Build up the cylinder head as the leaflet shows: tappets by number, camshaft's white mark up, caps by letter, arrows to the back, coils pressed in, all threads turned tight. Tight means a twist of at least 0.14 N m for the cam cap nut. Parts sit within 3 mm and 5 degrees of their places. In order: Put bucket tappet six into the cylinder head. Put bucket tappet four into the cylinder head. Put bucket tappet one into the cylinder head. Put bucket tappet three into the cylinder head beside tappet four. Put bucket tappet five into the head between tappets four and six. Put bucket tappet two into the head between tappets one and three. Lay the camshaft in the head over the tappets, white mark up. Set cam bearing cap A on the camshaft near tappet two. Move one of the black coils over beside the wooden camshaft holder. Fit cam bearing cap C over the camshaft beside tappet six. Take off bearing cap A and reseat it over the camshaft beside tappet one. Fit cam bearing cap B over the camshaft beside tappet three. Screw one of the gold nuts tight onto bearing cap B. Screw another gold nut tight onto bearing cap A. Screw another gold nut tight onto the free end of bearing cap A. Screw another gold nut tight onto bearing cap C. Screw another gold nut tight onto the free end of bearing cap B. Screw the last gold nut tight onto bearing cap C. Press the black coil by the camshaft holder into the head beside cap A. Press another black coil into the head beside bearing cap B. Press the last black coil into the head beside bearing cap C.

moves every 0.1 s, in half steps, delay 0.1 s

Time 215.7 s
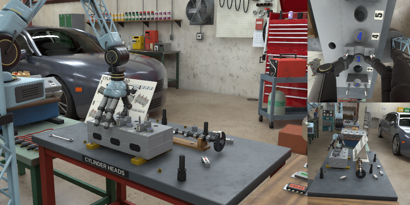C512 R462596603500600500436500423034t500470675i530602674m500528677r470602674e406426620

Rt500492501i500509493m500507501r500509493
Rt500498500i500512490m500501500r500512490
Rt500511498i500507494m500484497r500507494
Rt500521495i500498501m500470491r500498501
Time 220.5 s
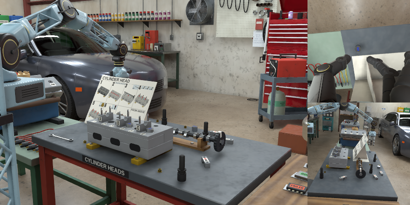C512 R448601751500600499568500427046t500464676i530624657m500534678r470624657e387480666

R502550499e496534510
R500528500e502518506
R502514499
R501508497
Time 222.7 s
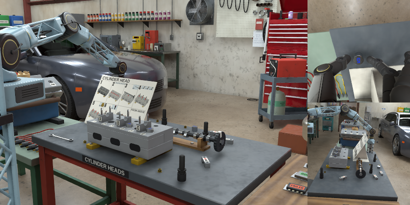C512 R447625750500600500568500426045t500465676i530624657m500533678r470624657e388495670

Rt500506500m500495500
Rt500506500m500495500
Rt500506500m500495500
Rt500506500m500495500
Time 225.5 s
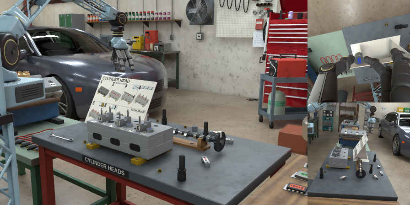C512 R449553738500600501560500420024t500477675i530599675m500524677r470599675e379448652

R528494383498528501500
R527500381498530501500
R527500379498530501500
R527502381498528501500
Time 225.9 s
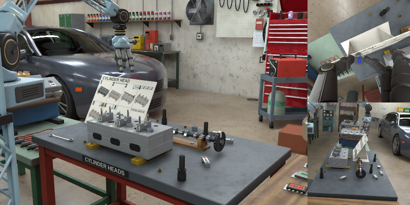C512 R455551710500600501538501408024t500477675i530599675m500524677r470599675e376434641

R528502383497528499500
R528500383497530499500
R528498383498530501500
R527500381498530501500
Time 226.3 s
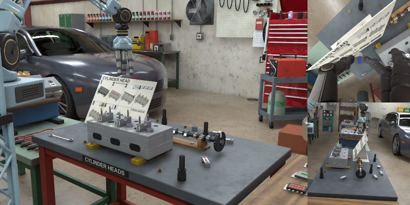C512 R461551685500600501517501401024t500477675i530599675m500524677r470599675e376424631

R527502381498528501500
R526500384498528501500
R528498383498530501500
R528500383498530501500
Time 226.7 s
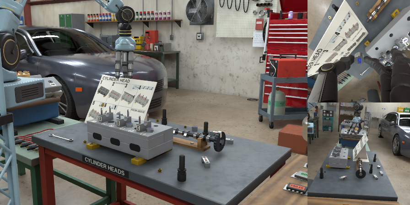C512 R467551662500600501498501400024t500477675i530599675m500524677r470599675e378418622

R528500383497528499500
R526500384497528499500
R526500384498528501500
R528500383498528501500
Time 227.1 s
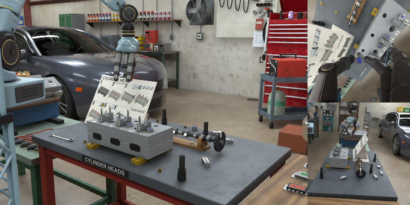C512 R472551637500600501476501403024t500477675i530599675m500524677r470599675e381413614

R528498383498530501500
R526500384498530501500
R526504384498528501500
R528518387497528499500
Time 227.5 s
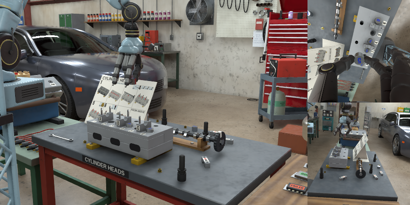C512 R479551608500600501453500412024t500477675i530599675m500524677r470599675e386411608

R526538394497526499500
R519566414500522500500
R512594445500514500500
R508608471497506499500
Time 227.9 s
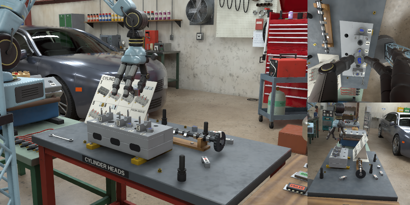C512 R484562587500600501438500422024t500477675i530599675m500524677r470599675e398414606

R503612490497502499500
R500598500
R499574503
R499544503
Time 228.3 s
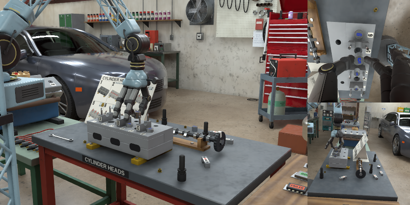C512 R484584585499600500436499423024t500477675i530599675m500524677r470599675e414425611

R498518501
hold
hold
hold
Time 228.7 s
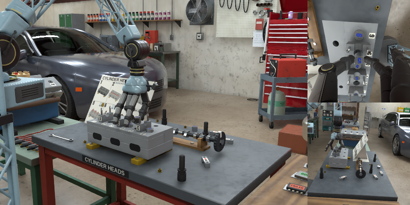C512 R484588585500600500437500423024t500477675i530599675m500524677r470599675e418428612

hold
R500504500
R500510500
R500510500
R500508500
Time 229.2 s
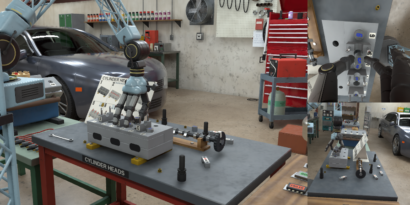C512 R484589585500600500437500423024t500477675i530599675m500524677r470599675e418428612

Rt500522491m500464483r500500499
R500502500
Rr500499500
Rr500496501
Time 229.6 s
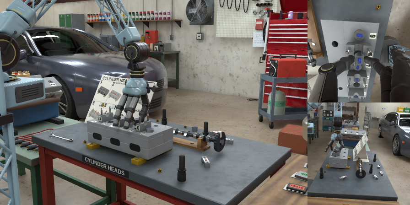C512 R484591585500600500437500423024t500477675i530599675m500524677r470598675e419429612

R498500501
hold
R500500500
hold
R501506502
R502516504
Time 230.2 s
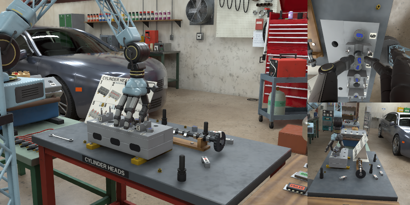C512 R484591585500600500437500423024t500477675i530599675m500524677r470594676e419429612

R503520503
R503516501
R502512499
R500512500
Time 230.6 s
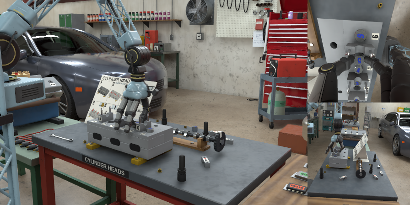C512 R485594585500600500437500423024t500477675i530599675m500524677r470594676e422431613

R501510502
hold
hold
Rt500516494m500472488
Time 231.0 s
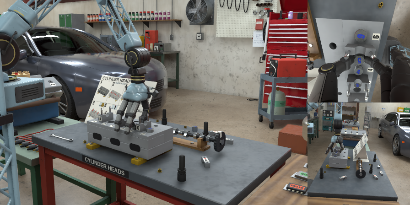C512 R485596585500600500437500423024t500477675i530599675m500524677r470594676e423432613

Rt500506498m500490497
Rt500499500m500500501
Rm500501500
Rt500499500
hold
Rt500496500i500503498m500502500r500504498
Rt500491500i500511494m500507500r500512494
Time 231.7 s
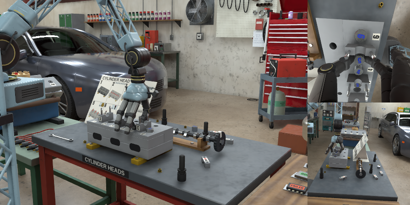C512 R485596586500600500437500423028t500475675i530599675m500526678r470594676e423432613

Rt500487500i500515491m500510500r500516491
Rt500487500i500514491m500510500r500520488
Rt500490500i500508494m500508500
Rt500493501i500506495r500510493
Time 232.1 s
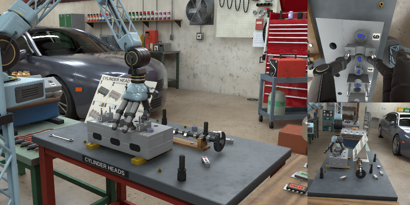C512 R485596586500600500437500423049t500463675i530614666m500535677r470613666e423432613

Rt500499500i500510492m500500501r500509493
Rt500511498i500507494m500483497r500503498
Rt500521495i500502498m500469491r500495504
Rt500525493i500495504m500465487
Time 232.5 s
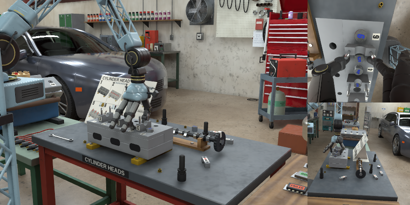C512 R485596585500600500437500423049t500462675i530619662m500534677r470622659e423432613

R500498500t500496502i500505496m500510503r500504496
R501496502t500490504i500511491m500516505
R502490504t500488504i500510492m500517505
R507470508t500494502m500508502
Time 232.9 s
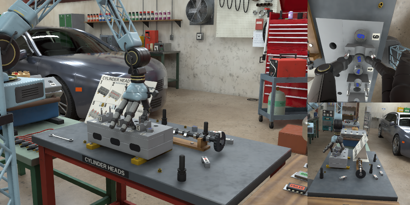C512 R485596585500600500437500423041t500467675i530622659m500532678r470623658e423432613

R517452521t500498500m500500499
R538446547t500501499m500497499
R558450574
R569454586
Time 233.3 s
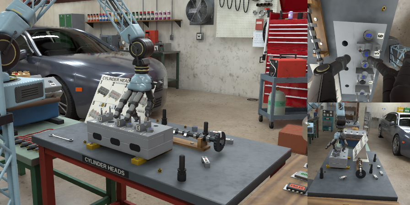C512 R491586593500600500437500423047t500464676i530625657m500535678r470624657e417430615

R571458590m500499500e491528542
R574466591502498499500e501536540
R575474595e511540537
R577482594e520546533
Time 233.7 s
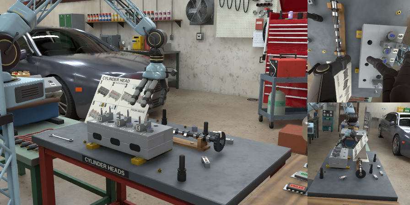C512 R506577613500600500437500422046t500465676i530625657m500534678r470624657e415436624

R577488594e527552530
R577500594e535558527
R577510594502498499500
R574524593
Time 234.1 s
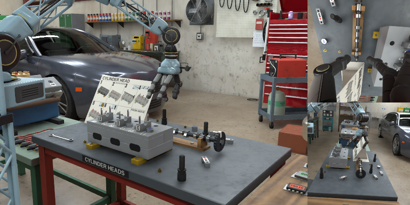C512 R523576633499600499437499422046t500465676i530625657m500534678r470624657e421447632

R574538591
R569554586
R566568579
R559580571503498497500
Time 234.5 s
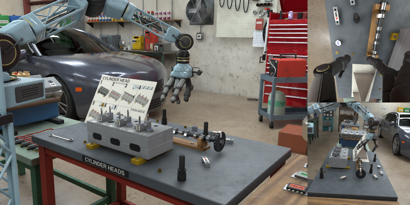C512 R538585652499600499438498421046t500465676i530625657m500534678r470624657e432466636

R555586566
R550586560
R549582556
R541566544
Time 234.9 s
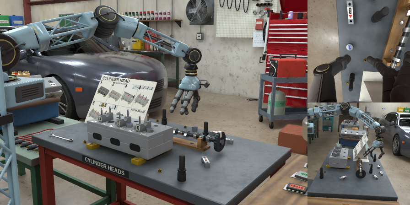C512 R549603667499600499439499421046t500465676i530625657m500534678r470624657e444490636

R532550532
R518534518
R507522506
R502512499
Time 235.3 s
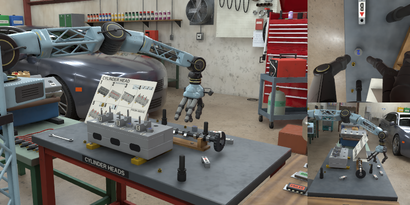C512 R555613673500600500439499421046t500465676i530625657m500534678r470624657e452509632

R501508497
R502506499
R500504500
hold
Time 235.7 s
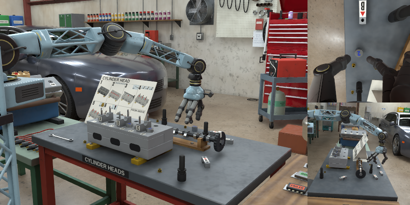C512 R555614673500600500439500421046t500465676i530625657m500534678r470624657e452510632

hold
R502518499
R501536497
R502542495
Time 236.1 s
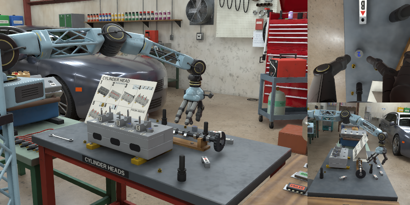C512 R555617673500600500439500421046t500465676i530625657m500534678r470624657e452511632

R501532497
R500524500
R501516502
R500508500
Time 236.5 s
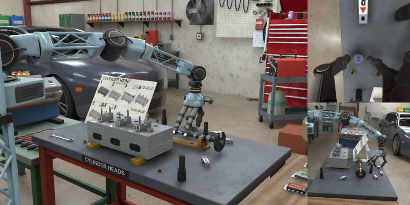C512 R555623672500600500439500421046t500465676i530625657m500534678r470624657e454516631

hold
R500500500
hold
Rt500501500m500498500
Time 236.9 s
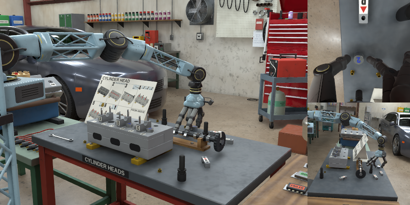C512 R555624672500600500439500421046t500465676i530625657m500534678r470624657e454517630

Rt500505500m500495500
Rm500495500
Rm500495500
Rt500504500m500495500
Rt500504500m500495500
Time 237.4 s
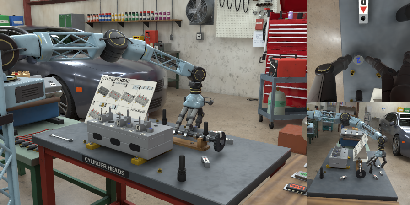C512 R555624672500600500439500421037t500469676i530625657m500529678r470624657e454517630

Rt500504500m500495500
Rt500504500m500495500
Rt500501500m500495500
Rt500507498i500497502m500488496r500499501
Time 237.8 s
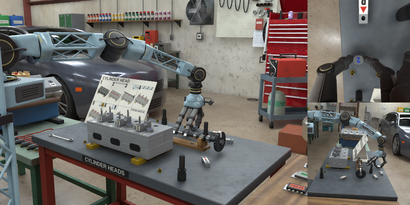C512 R555624672500600500439500421027t500472676i530625657m500523679r470624657e454517630

Rt500516494i500493506m500475489r500497503
Rt500524491i500493506m500466483r500494505
Rt500523491i500492506r500492506
R500494500t500523491i500492506m500466484r500492506
R500488500i500492506r500492506
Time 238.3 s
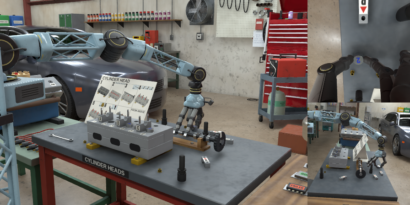C512 R555624672500600500439500421024t500474675i530617663m500521677r470619661e454517630

R498484501i500492505r500492505
R497480499i500492505r500492505
R494460496498500501500i500492505r500492505
R485440491i500492505r500494504e477444522
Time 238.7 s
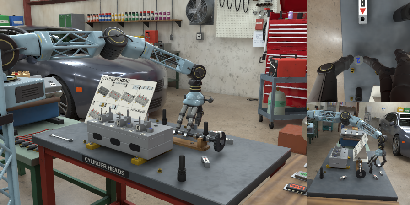C512 R555622672500600500439500421024t500474675i530607670m500521677r470609668e453514631

R469430482i500492504r500494504
R453428474r500493504
R443422467r500493504
R437412463i500497501r500493504
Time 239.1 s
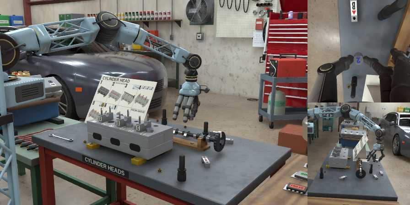C512 R549608669500600500439500421024t500474675i530598675m500521677r470602673e445497637

R432408461
R429408458
R424414455
R418424451
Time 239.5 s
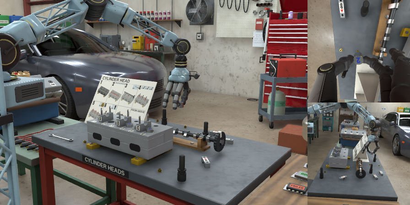C512 R533586659501600501439501421024t500474675i530595676m500521677r470595676e431471640

R409440446
R403454442499502503500e424416488
R400470439
R397484438
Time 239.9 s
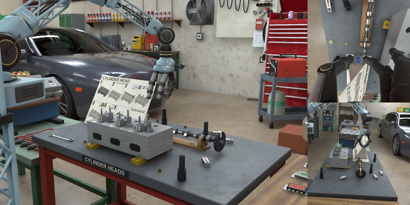C512 R514574647501600501438501422024t500474675i530595676m500521677r470595677e415449637

R395496437
R395506437
R397512438496502502500
R397518438
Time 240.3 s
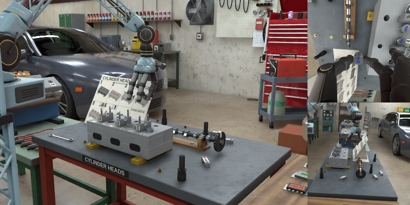C512 R491574634501600501438501422024t500474675i530595676m500521677r470595677e401434632

R398526440
R400534439
R405540441
R408542444
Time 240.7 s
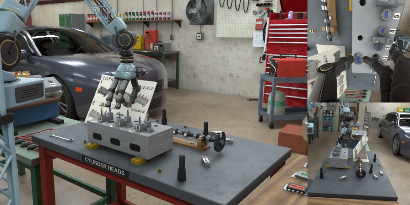C512 R469580621501600500437501422024t500474675i530595676m500521677r470595677e392425625

R420538452499502503500
R440528464
R463522478
R484516492
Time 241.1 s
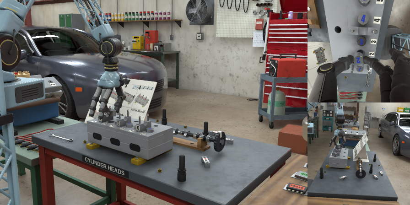C512 R454588612500600500436500423024t500474675i530595676m500521677r470595677e391421620

R497512499500500500500
R503508501
R502506499
R500504500
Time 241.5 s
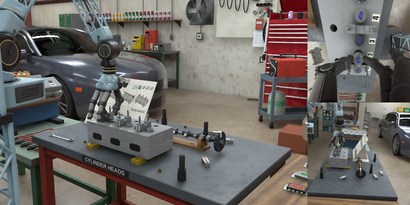C512 R453590611500600500437500423024t500474675i530595676m500521677r470595677e393421620

hold
hold
hold
R502512499
R502522499
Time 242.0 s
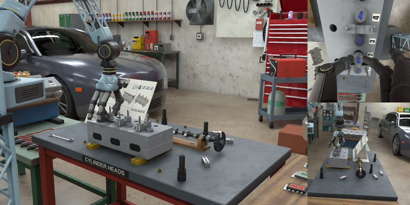C512 R453591611500600500437500423024t500474675i530595676m500521677r470595677e394422621

R502522499
R500514500
R499510498
R500512500
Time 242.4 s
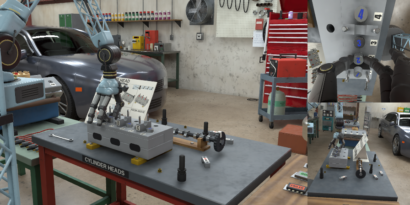C512 R453595611500600500437500423024t500474675i530595676m500521677r470595677e397424622

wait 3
Rt500517494m500473489
Rt500506498m500490497
Rt500499500m500500501
Rm500501500
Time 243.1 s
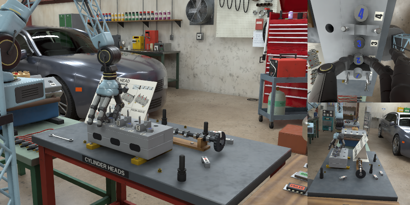C512 R453596611500600500437500423024t500474675i530595676m500522678r470595677e399425622

hold
Rt500500499m500501500
Rt500498500m500503500
Rt500494500i500510495m500508500r500510495
Rt500492501i500519489m500510501r500517491
